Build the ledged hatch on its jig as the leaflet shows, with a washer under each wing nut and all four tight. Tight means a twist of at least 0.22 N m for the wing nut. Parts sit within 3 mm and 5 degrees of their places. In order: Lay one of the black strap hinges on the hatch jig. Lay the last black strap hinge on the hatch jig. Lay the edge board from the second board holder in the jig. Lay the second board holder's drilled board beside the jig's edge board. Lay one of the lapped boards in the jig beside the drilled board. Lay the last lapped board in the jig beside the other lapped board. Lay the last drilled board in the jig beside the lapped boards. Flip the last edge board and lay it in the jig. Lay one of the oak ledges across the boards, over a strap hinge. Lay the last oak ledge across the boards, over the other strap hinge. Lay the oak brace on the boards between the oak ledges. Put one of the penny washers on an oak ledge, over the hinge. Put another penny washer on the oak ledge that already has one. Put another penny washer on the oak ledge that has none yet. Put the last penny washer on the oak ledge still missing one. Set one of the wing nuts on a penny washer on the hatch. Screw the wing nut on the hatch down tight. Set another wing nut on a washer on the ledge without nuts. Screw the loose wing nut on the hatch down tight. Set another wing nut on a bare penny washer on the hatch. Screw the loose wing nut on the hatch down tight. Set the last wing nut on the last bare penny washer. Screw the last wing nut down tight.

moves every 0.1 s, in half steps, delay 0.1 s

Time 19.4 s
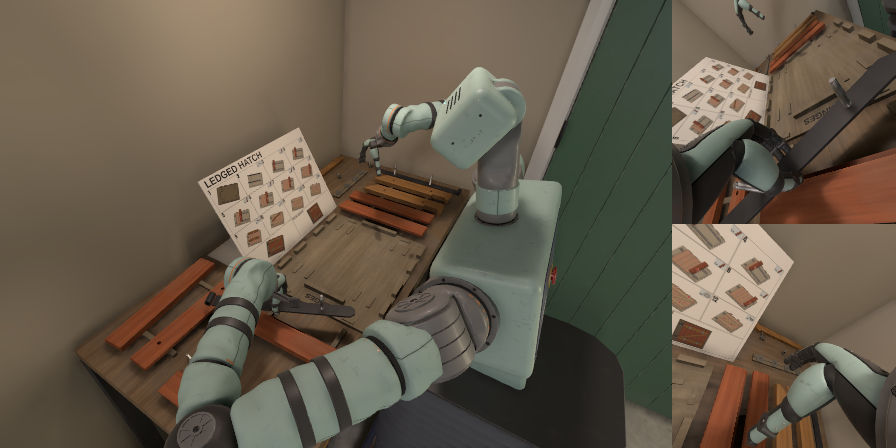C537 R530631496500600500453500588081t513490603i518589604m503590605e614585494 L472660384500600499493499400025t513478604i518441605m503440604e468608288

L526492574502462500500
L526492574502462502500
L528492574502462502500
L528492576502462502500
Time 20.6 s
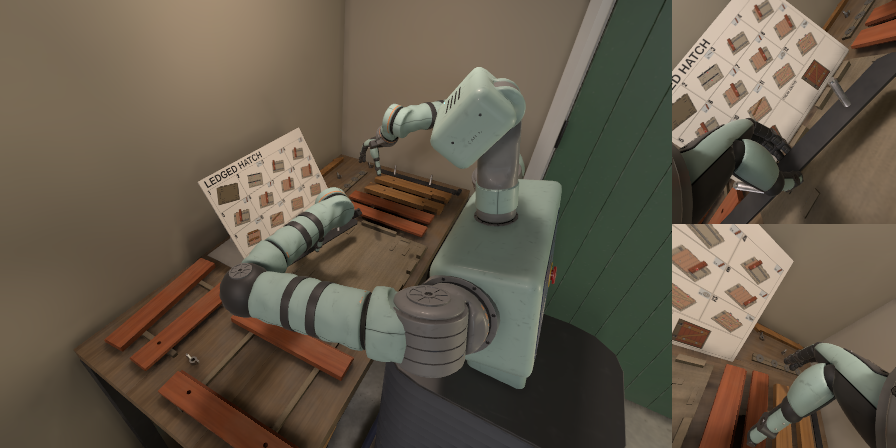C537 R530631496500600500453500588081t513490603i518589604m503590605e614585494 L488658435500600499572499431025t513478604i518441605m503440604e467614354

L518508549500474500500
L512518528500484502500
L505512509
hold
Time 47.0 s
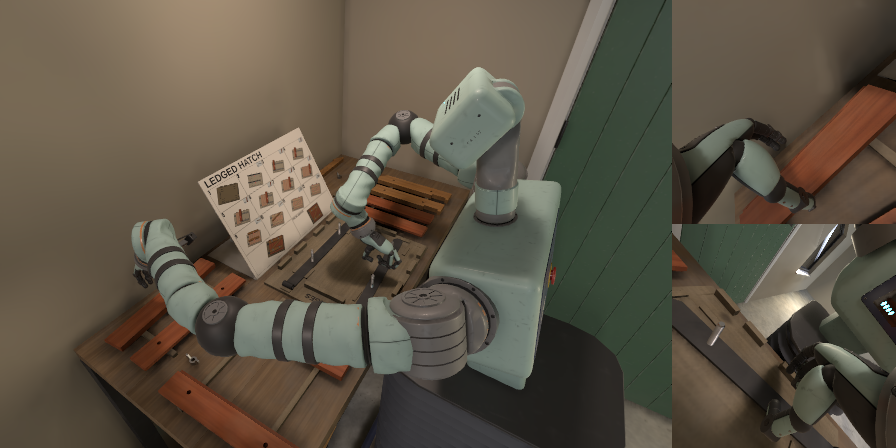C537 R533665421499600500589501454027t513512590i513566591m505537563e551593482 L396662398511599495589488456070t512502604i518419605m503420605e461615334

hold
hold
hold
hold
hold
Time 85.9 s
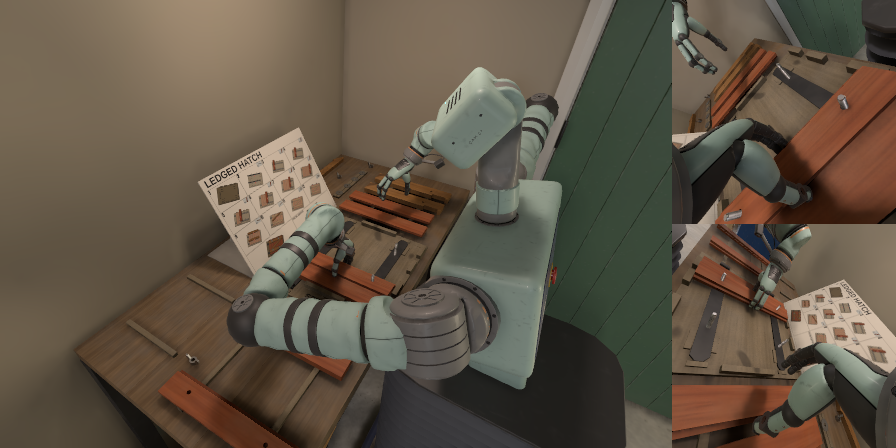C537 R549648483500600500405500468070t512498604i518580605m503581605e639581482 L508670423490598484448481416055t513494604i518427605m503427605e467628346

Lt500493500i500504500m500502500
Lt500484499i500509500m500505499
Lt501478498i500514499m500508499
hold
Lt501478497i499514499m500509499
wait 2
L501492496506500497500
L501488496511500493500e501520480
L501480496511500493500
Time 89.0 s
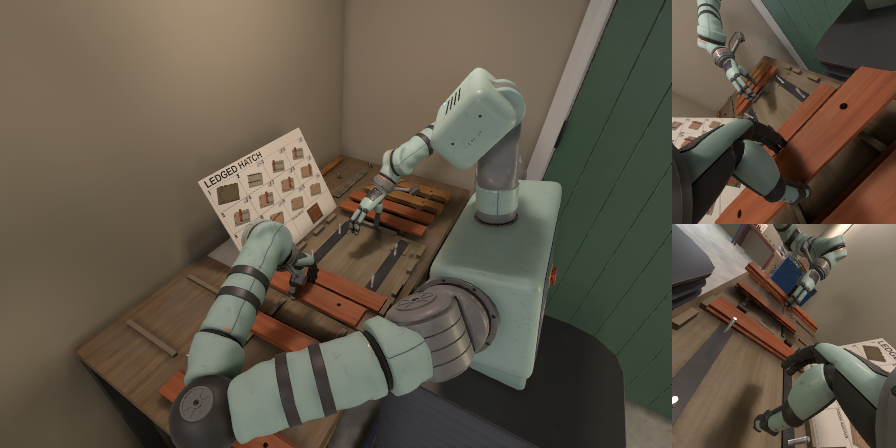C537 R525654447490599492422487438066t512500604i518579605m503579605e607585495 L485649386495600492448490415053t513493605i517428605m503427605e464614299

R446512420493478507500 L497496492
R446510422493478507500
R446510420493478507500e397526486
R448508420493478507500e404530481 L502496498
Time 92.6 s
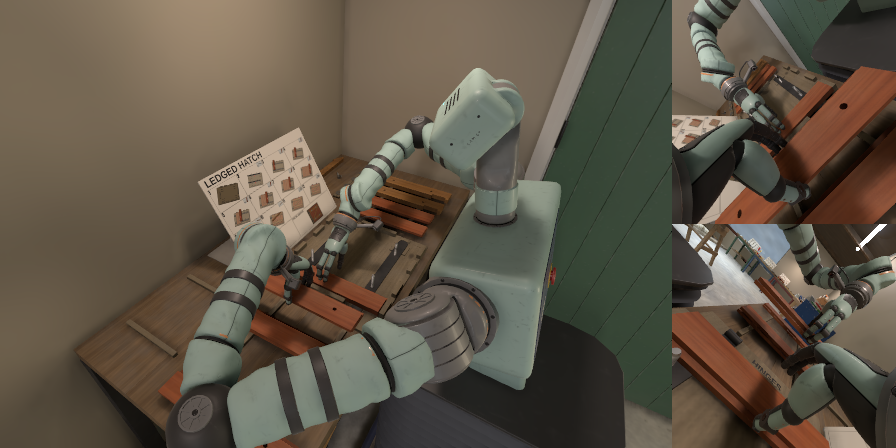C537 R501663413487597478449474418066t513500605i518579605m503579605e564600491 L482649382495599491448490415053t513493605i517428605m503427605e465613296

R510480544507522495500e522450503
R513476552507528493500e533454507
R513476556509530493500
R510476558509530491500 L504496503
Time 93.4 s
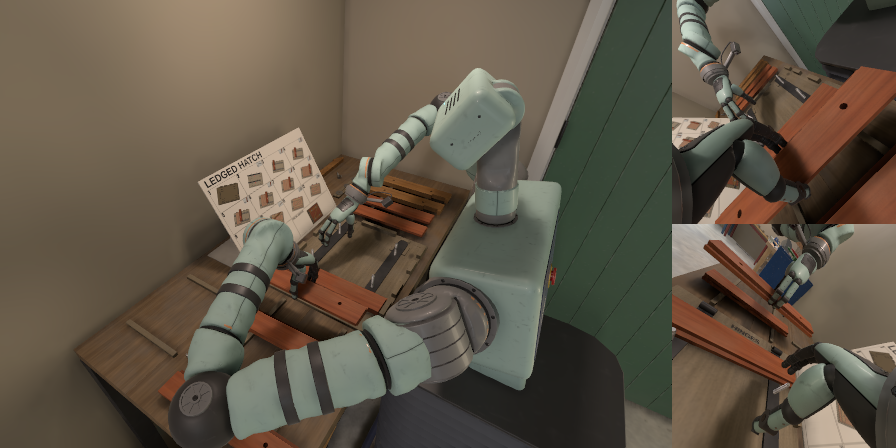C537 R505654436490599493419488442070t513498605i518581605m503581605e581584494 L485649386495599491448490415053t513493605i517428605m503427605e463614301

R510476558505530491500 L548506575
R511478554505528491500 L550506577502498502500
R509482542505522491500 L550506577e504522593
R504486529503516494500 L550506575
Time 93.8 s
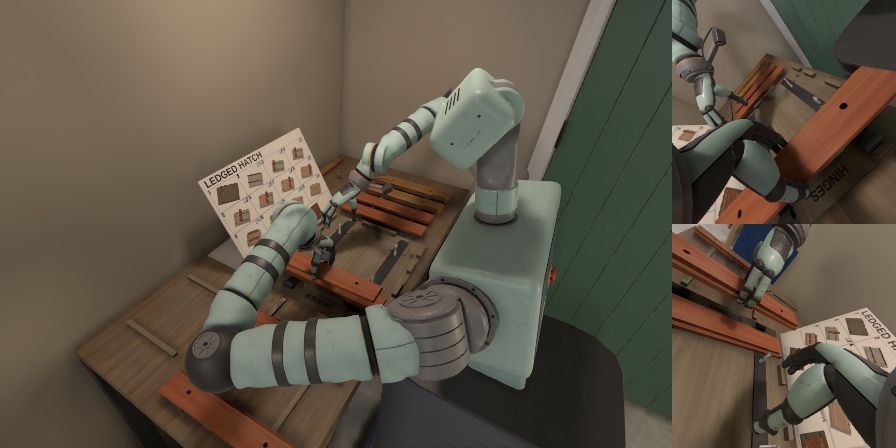C537 R507650449497600499408496462070t513498605i518581605m503581605e589580495 L495652403495599490449489415053t513493605i517428605m503427605e461618321

R502490512 L551506573
L545508569502498500500
L530516546
L517524521
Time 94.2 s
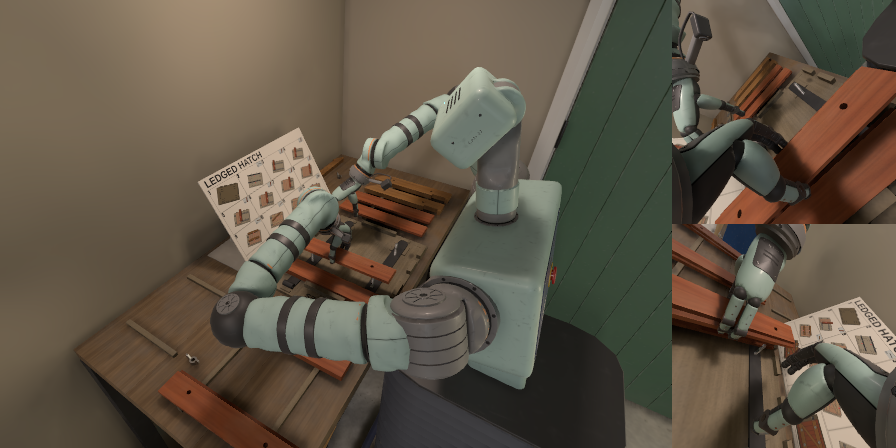C537 R508648453499600500405499468070t513498605i518581605m503581605e591579494 L506655421494599490450488414053t513493605i517428605m503427605e464620341

L507516505
hold
hold
hold
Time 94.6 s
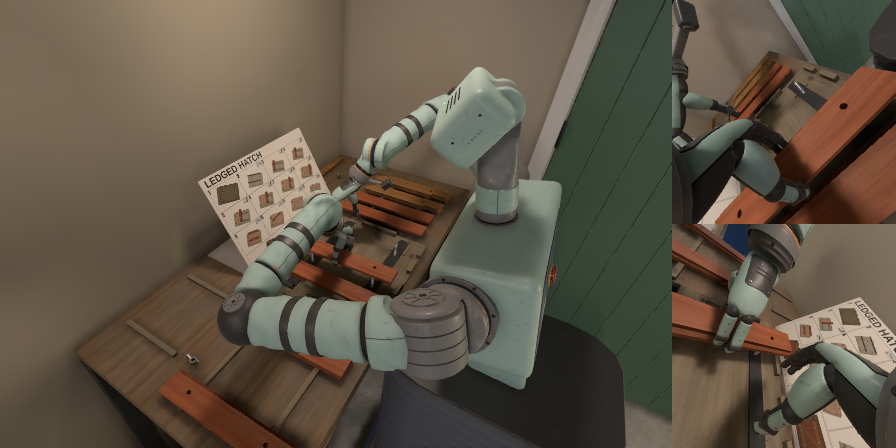C537 R508648453499600500405499468070t513498605i518581605m503581605e591579494 L508658423494599491450489414053t513493605i517428605m503427605e465623343

L500498498502504498500
L498502498503506496500
L498506498
L502508498500502500500
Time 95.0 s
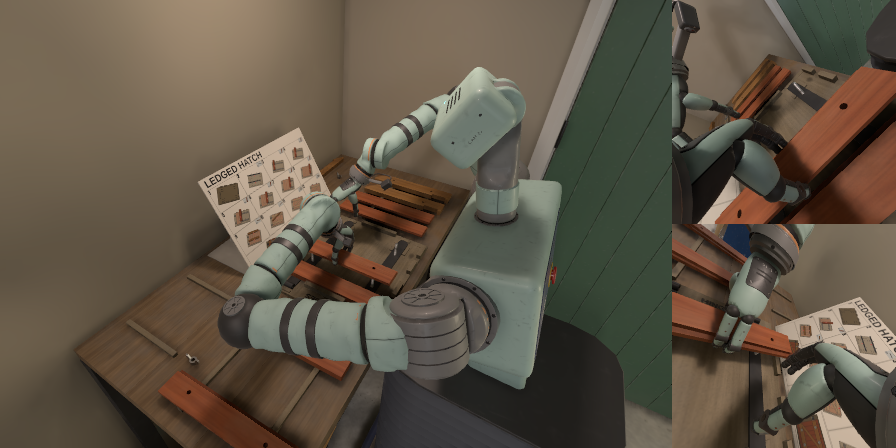C537 R508648453499600500405499468070t513498605i518581605m503581605e591579494 L507659423496600492448491415053t513493605i517428605m503427605e465624343

L504506499500502500500
L502504500
L500502500
L496500497
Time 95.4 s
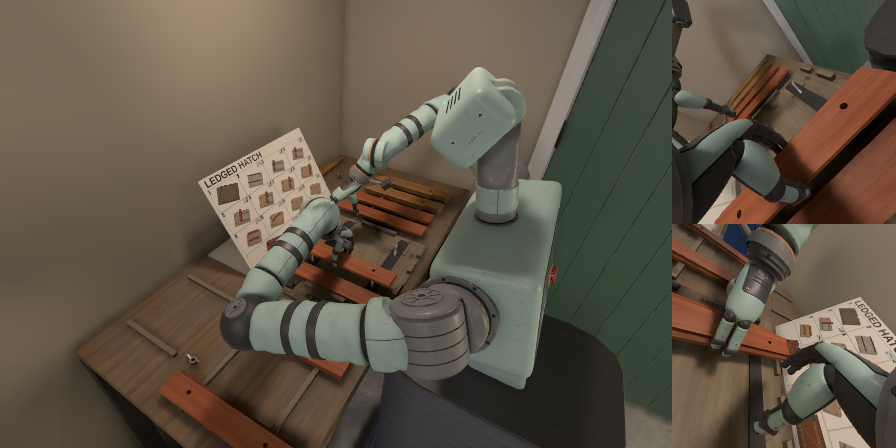C537 R508648453499600500405499468070t513498605i518581605m503581605e591579494 L508661423496600492447491416053t513493605i517428605m503428605e466626343

L497500496
L501500494
L503500494
L504500497
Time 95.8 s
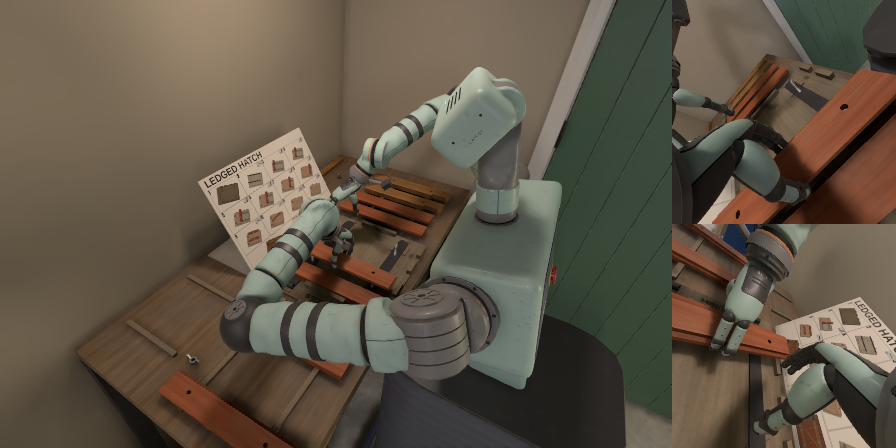C537 R508648453499600500405499468070t513498605i518581605m503581605e591579494 L507661423496600492447491416053t513493605i517428605m503428605e466626342

L504502499
L500506500t499479497i501514499
L500512498
L500518498
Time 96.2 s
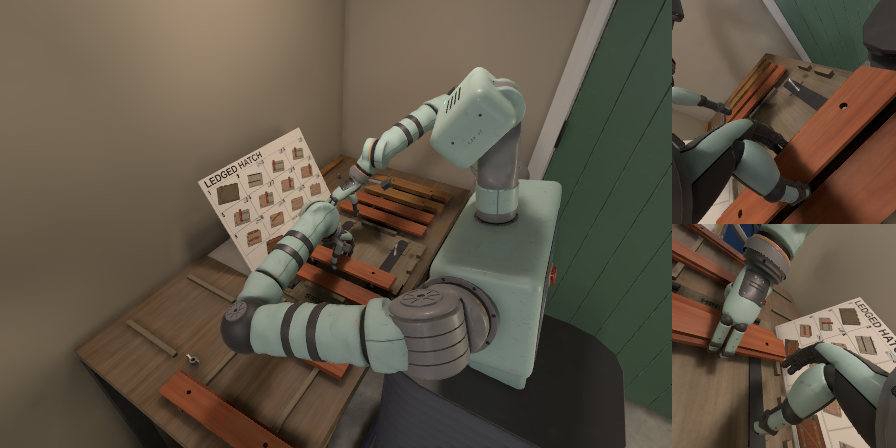C537 R508648453499600500405499468070t513498605i518581605m503581605e591579494 L508663423496600492447491416053t513493604i517428605m503428605e466627342

L502518500
L504514503
L506508503
L505502505
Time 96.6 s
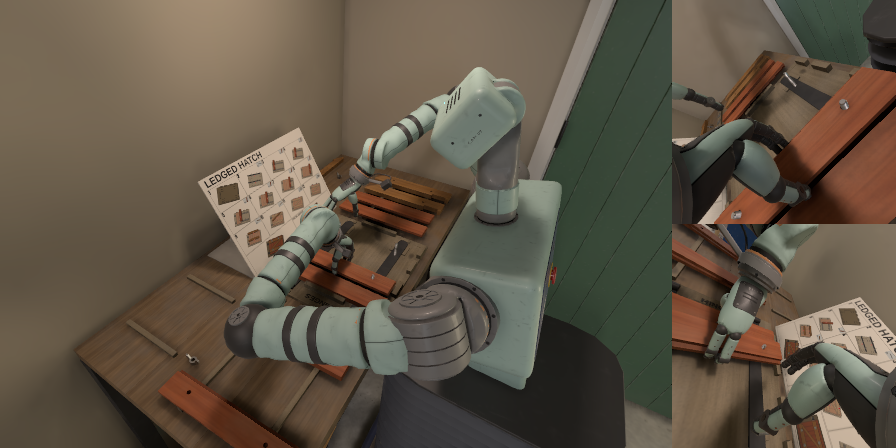C537 R508648453499600500405499468070t513498605i518581605m503581605e591579494 L508667423496600492447491416053t513494604i518429606m503428605e467630342

L506502503
L504504501t500482499i500508500m500504500
R502498500 Lt500493500i500502500m500501500
Lt499500500i500499500m500499500
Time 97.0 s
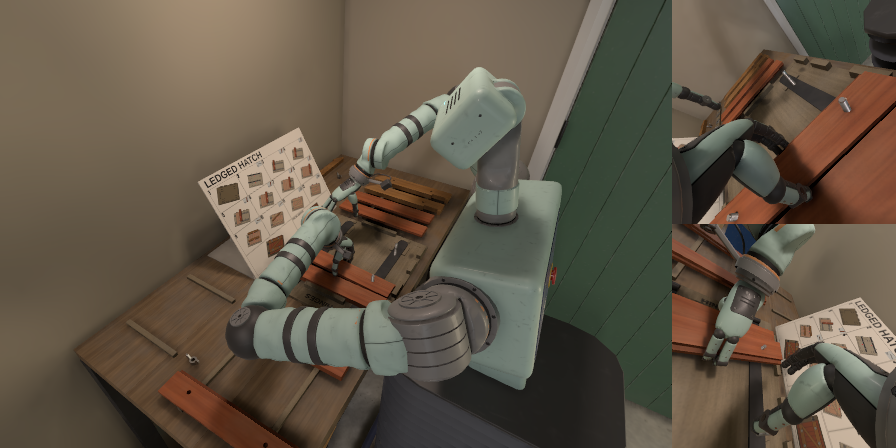C537 R508648453499600500405499468070t513498605i518581605m503581605e591579494 L508669424496600492447491416053t513496604i518430606m503430605e468631342

Lt500501500i500498500m500498500
Li500497500m500497500
Lt500501500i500497500m500497500
Lt500502500i500496500m500496500
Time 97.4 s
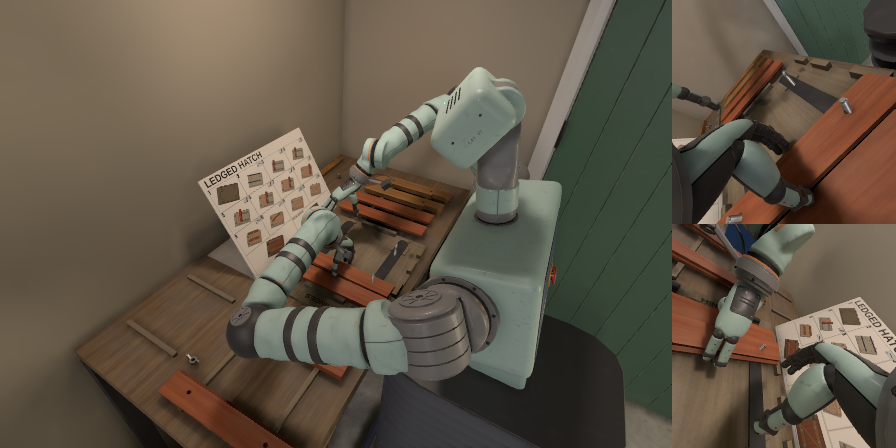C537 R508648453499600500405499468070t513498605i518581605m503581605e591579494 L508669424496600492447491416059t513499604i518428606m503427605e468631342

hold
Lm500497500
Lt500499500i500499500
Lt500498500
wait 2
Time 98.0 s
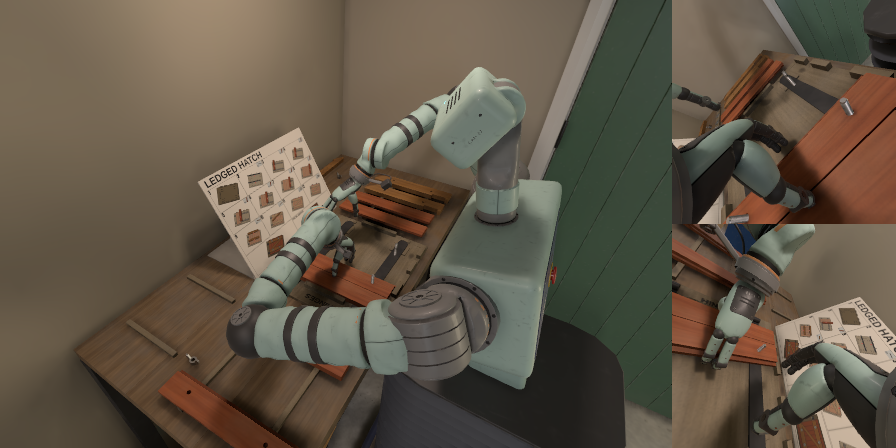C537 R508648453499600500405499468070t513498605i518581605m503581605e591579494 L508669424496600492447491416063t513499604i518424606m503423605e468631343

R506500519500492500500 L497472494t500502501i499497500m500497500
R508502543500484502500 L488448484t500503501i499495500m500496500e487474492
R510504564499478504500 L467452463t500503500e481476463
R512506578497472504500 L445466440e479478433
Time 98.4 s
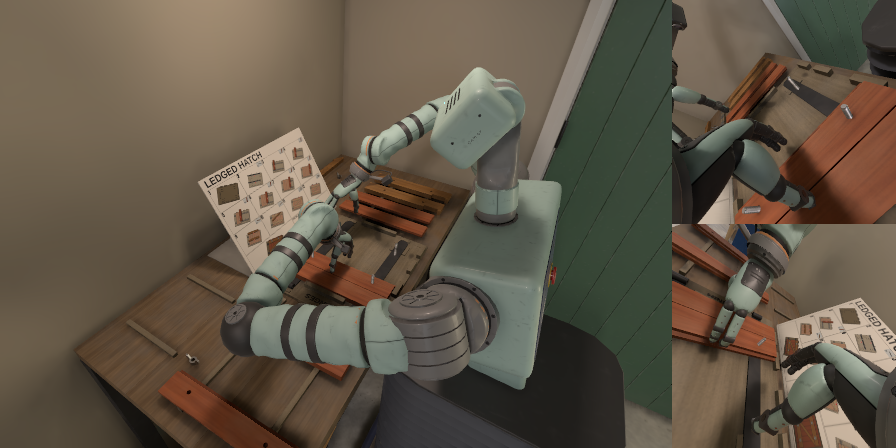C537 R509649460498600499408498461070t513498605i518581605m503581605e594580495 L506662422496600492447491416069t513501605i518420606m503420605e466628342

R513506584497468504500 L433480428498498500500e483484415
R513506584497466504500 L428488424
R513508582497468506500 L428492422
R514508577497470506500 L428492424
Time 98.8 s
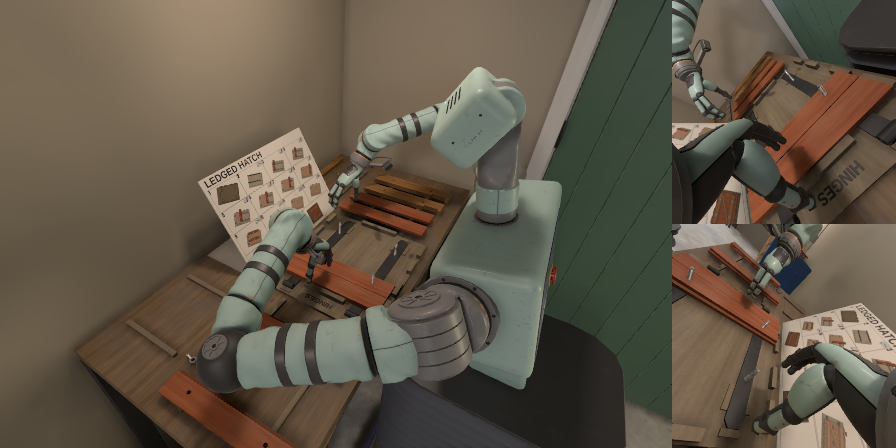C537 R511651477496600497419495442070t513498605i518581605m503581605e600586496 L493658408496600492448491415070t513502604i517419606m503419605e462624324

R510504560499476504500 L428492424498498502500
R507500541500484502500 L430492424
R504498519500492500500 L430492424
R501498504 L428492424
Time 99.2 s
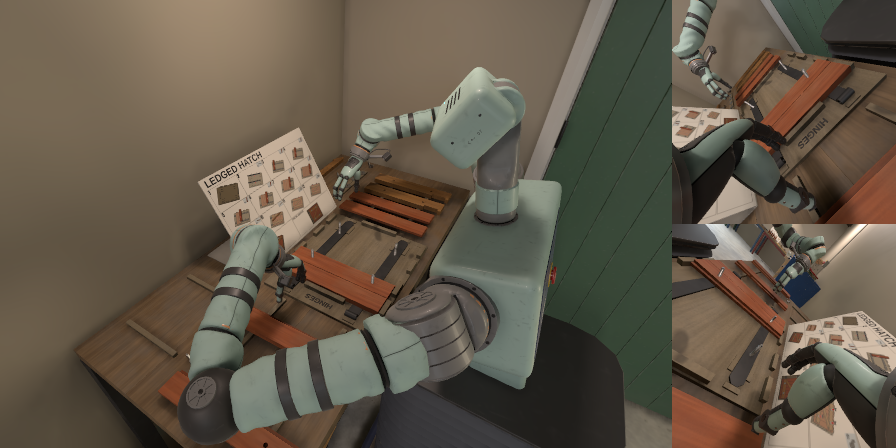C537 R513653491494600493431491429070t513498605i518581605m503581605e599591497 L477657392495600491448490415071t513502604i517419606m503419605e463619305

L428492422
L428494422498498502500
L428492424
L429492426
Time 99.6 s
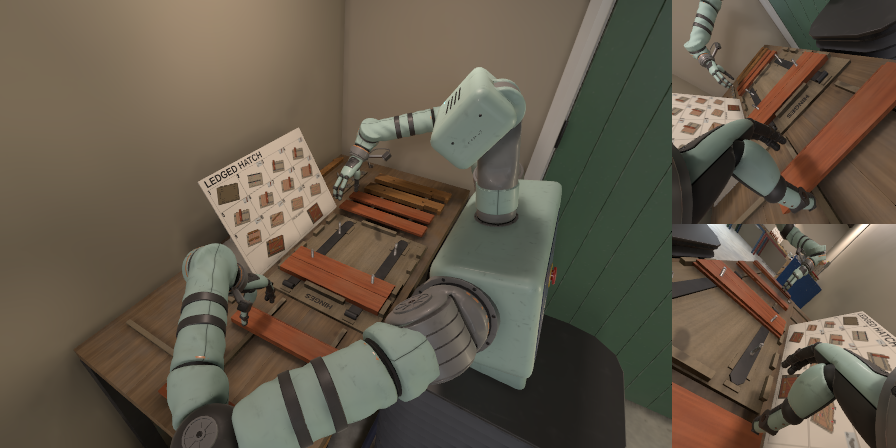C537 R513653492494600494431491428070t513498605i518581605m503581605e598592498 L459655373495599491449490415071t513502604i517419606m503419605e468614290

L429492426
L428492424498498502500
L428492424
L430492424498498502500
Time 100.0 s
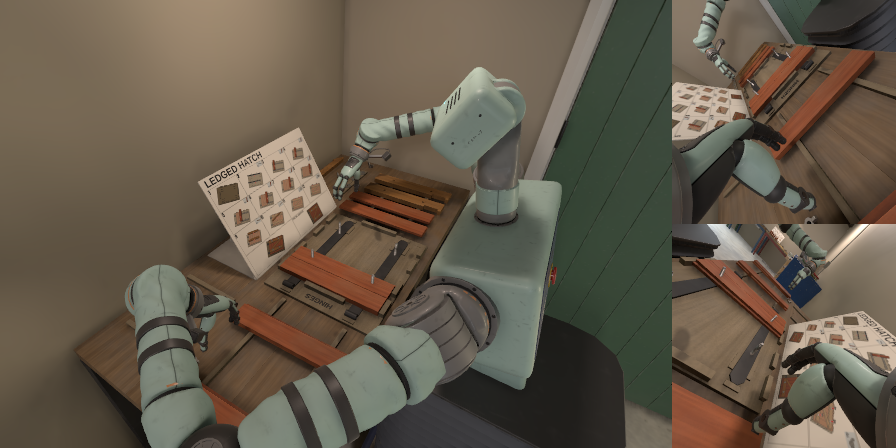C537 R513653492494600494431491428070t513498605i518581605m503581605e598592498 L445654359495599491449490414071t513502604i517419606m503419605e471610282

L429492426
L429492426
L431492426498498502500
L435492429
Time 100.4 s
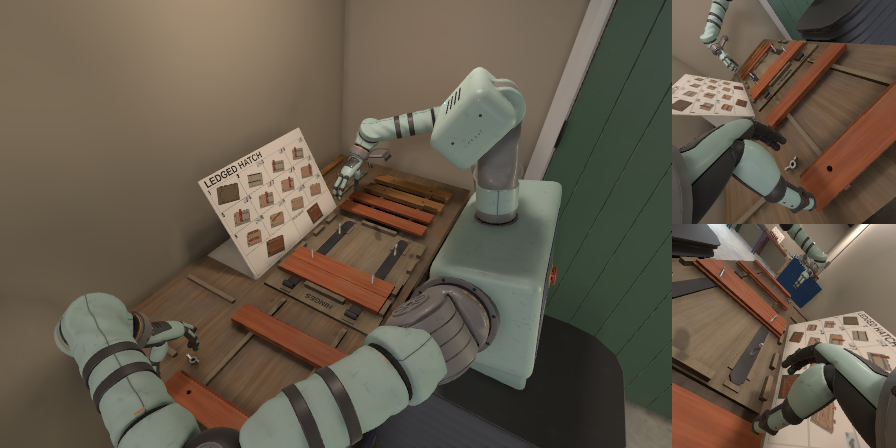C537 R513653492494600494431491428070t513498605i518581605m503581605e598592498 L428653342495599491450489414071t513502604i517419606m503419605e472608281

L447492442
L465494461
L483496479
hold
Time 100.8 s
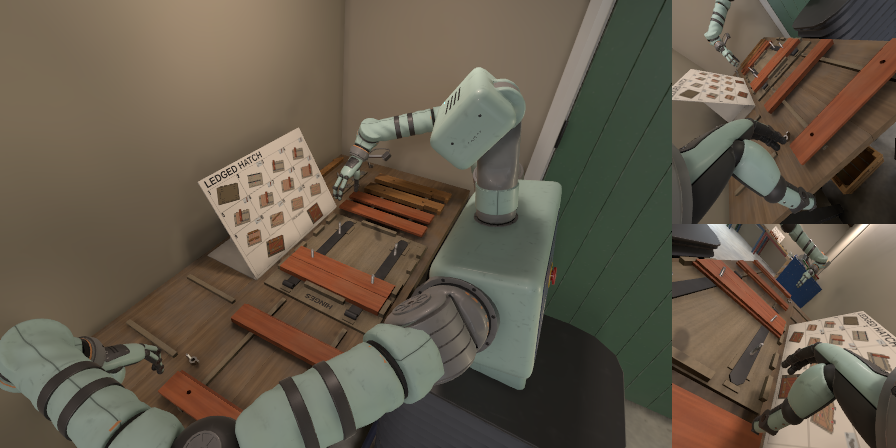C537 R513653492494600494431491428070t513498605i518581605m503581605e598592498 L416652329494599490451489414071t513502604i517419606m503419605e470608284

hold
hold
B499500500
B492496500
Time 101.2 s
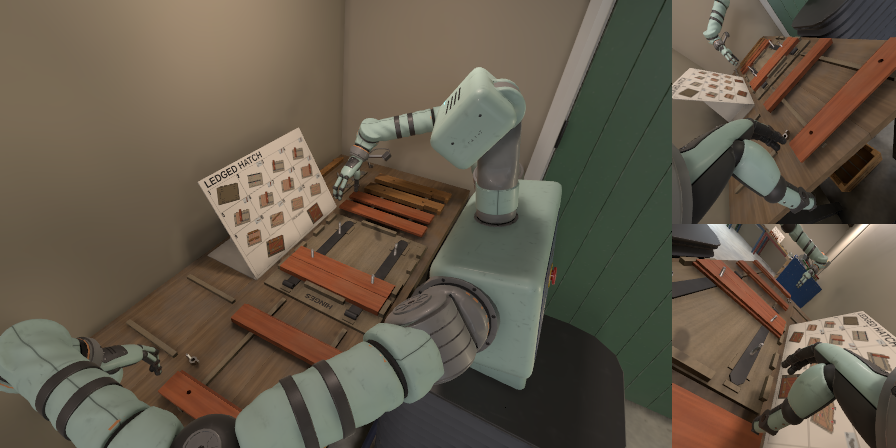C537 R513653492494600494431491428070t513498605i518581605m503581605e598592498 L416652329494599490451488414071t513502604i517419606m503419605e470608284

B480490500
B467484500
B457479500
R512494498 B451477500
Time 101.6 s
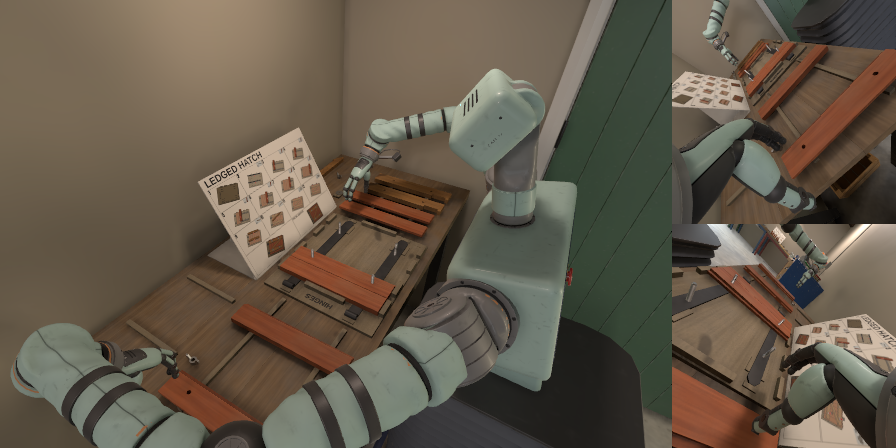C537 R524653491494600494431492428070t513498605i518581605m503581605e608591497 L427652327494599490451488414071t513502604i517419606m503419605e480608283

B452478500
B459480500
B469485500
B481491500
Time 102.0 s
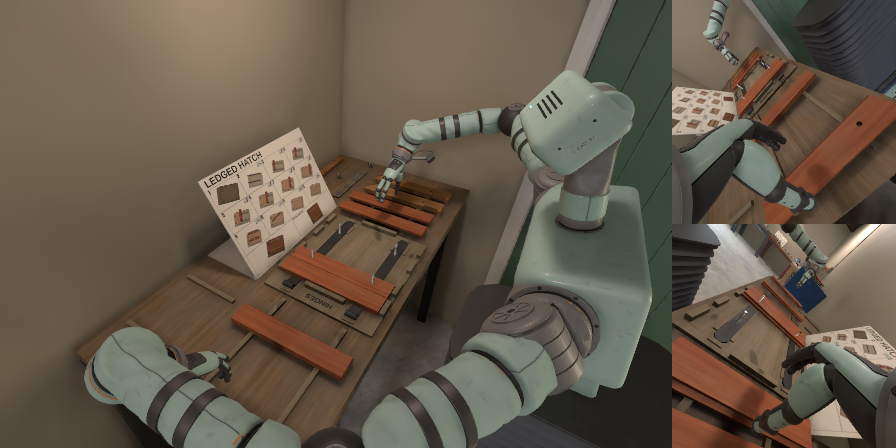C537 R546652488493600494431491428070t513498605i518581605m503581605e630592494 L449651325493599490451488414071t513502604i517419606m503419605e502608281

hold
hold
hold
hold
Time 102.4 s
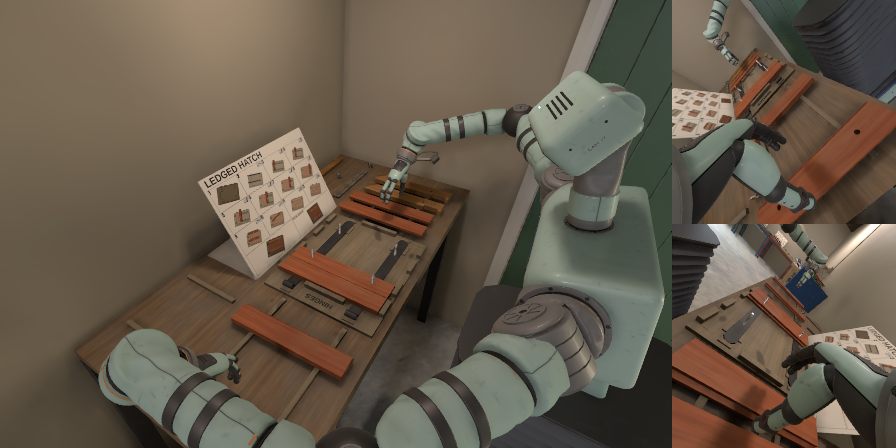C537 R550653488494600493431491428070t513498605i518581605m503581605e635592494 L453652325494599490451488414071t513502604i517419606m503419605e507609281

hold
hold
hold
hold
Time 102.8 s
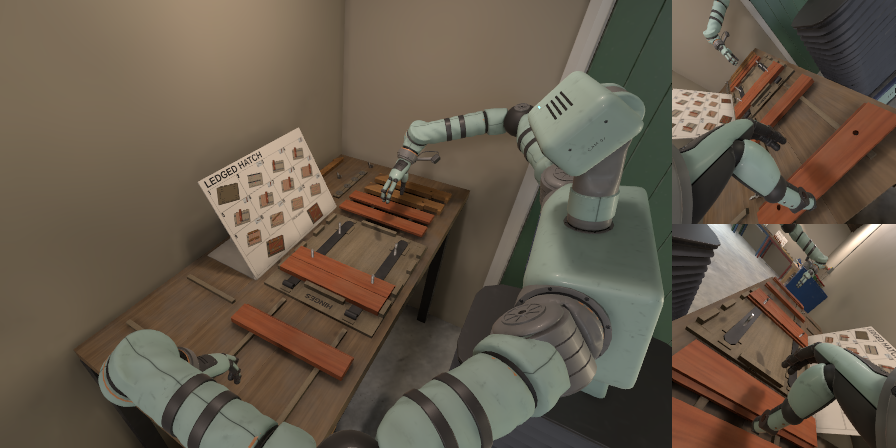C537 R550653488494600494431491428070t513498605i518581605m503581605e635591494 L453651325494599490451488414071t513502604i517419606m503419605e507608280

hold
hold
hold
Re497526504
